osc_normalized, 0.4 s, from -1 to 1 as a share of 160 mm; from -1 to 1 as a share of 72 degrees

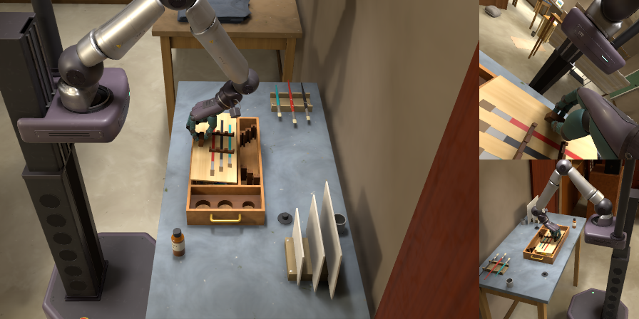R 372 40 115, -9 3 -100, -100 0 9, 10, tips 15 35 124, 24 60 126, 5 60 125, -10 42 56, -22 41 51. Base. Camera 446 -1165 1108, 3 74 -67, 100 -2 2

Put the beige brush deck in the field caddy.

[-0.001, -0.006, -0.157, -0.012, -0.037, 0.000, 1.00, 0.000, 0.000, 0.000, 0.000, 0.000, 0.000, 0.000, 0.000, 0.000, 0.000, 0.000, 0.000, 0.000, 0.000, 0.000, 0.000, 0.000, 0.000]
